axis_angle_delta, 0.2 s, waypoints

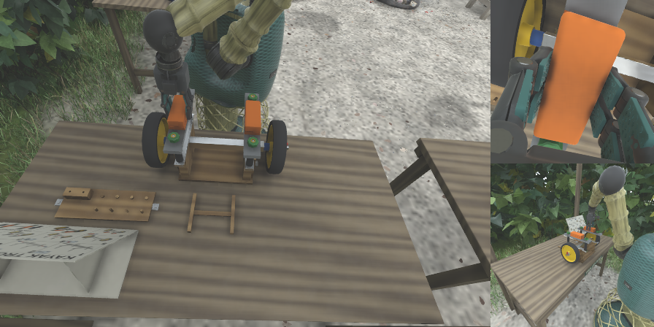R 196 -602 265, -1 0 -100, 82 58 0, 47. Base. Camera 653 -945 768, -29 50 -82, 81 59 8

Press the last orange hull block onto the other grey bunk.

position: 0.0 0.0 -1.1; rotation: -0.22 0.91 0.37 0.1; gripper: 3.3
